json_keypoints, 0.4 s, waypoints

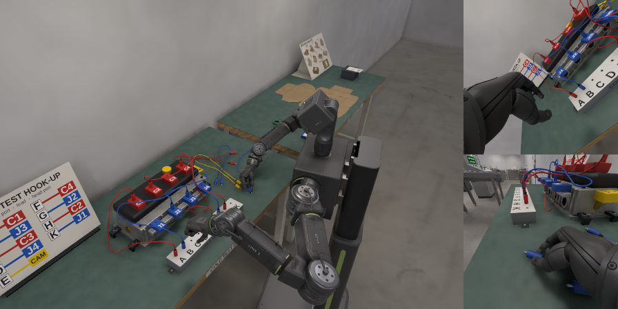R 366 -122 11, -43 44 -79, 71 70 1, 0, tips 15 32 104, 14 53 105, 6 37 55, -8 33 50, -18 33 45. L 380 429 235, 30 12 -95, -92 29 -25, 15, tips 12 -20 104, 13 -58 105, 5 -36 62, -8 -34 56, -18 -33 50. Base. Camera -22 1124 1137, 30 -76 -58, -93 -37 1
{"right": {"points": [417.4, -175.1, 105.3, 358.7, -129.1, 10.7, 373.1, -115.0, 10.8], "thumb": [14.8, 32.0, 104.4], "index": [14.1, 52.6, 105.4], "middle": [5.7, 36.9, 55.2], "ring": [-7.8, 33.4, 49.9], "little": [-17.6, 33.1, 45.0]}, "left": {"points": [344.7, 415.1, 348.7, 364.1, 434.4, 230.6, 396.3, 424.2, 239.3], "thumb": [12.1, -19.8, 104.0], "index": [13.1, -58.2, 105.0], "middle": [5.3, -36.5, 61.8], "ring": [-8.1, -34.0, 55.6], "little": [-17.8, -32.6, 49.7]}, "base": [0.0, 0.0, 0.000]}

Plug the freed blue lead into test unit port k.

{"right": {"points": [416.5, -175.1, 132.2, 357.4, -129.6, 37.7, 371.6, -115.5, 37.6], "thumb": [15.1, 49.9, 96.4], "index": [16.0, 32.6, 97.5], "middle": [5.7, 37.9, 53.0], "ring": [-8.8, 34.3, 47.7], "little": [-17.6, 34.0, 43.2]}, "left": {"points": [344.7, 415.0, 348.7, 364.1, 434.3, 230.6, 396.3, 424.1, 239.4], "thumb": [12.2, -19.9, 104.0], "index": [13.0, -57.9, 105.0], "middle": [5.3, -36.0, 61.7], "ring": [-8.1, -33.8, 55.2], "little": [-17.4, -32.7, 49.2]}, "base": [-0.1, -0.1, 0.000]}
